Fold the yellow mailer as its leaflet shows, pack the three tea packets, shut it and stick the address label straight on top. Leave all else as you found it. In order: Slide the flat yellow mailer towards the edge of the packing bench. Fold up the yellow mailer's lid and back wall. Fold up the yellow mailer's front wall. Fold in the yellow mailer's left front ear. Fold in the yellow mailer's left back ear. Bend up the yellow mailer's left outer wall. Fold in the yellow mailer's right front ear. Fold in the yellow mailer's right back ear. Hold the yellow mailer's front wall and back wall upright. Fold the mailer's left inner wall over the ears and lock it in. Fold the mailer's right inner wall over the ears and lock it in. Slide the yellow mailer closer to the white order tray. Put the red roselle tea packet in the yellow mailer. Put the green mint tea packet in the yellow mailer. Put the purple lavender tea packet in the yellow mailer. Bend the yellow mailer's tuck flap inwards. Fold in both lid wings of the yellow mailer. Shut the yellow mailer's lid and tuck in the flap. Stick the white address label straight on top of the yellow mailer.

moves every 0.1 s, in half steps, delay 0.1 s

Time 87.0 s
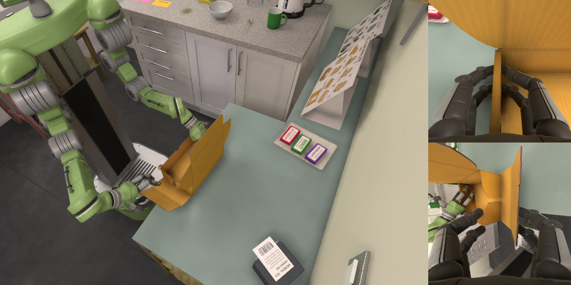C554 R434717356555567550464573442057t519464646i518537647m482538647r482464647e357689387 L492737414564566462448501415002t519507646i518489646m482490646r482508645e397714489

R561450549496502500500
R554460562496502502500m500497500
R547468569
R545480573496500500500m500496499
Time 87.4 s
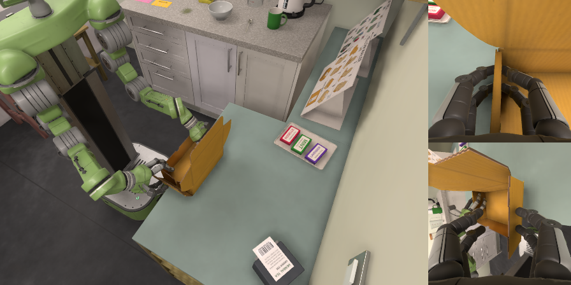C554 R447707365556569546463571440055t519464646i518536647m482538647r482464647e361688389 L492737413564566462448502415002t519507646i518489646m482490646r482508645e397714489

R541490571i500501500
R526496545
R505500511500500500500m500497500
R477504466
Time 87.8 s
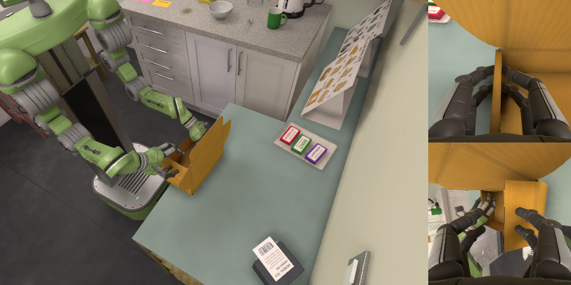C554 R455704378556570545463569439055t519464646i518536647m482537646r482464647e363689394 L492737413565566462448502415002t519507646i518489646m482490646r482508645e397714489

R453510427
R443518410m500497500
R441524408
R441530408502500502500m500499500
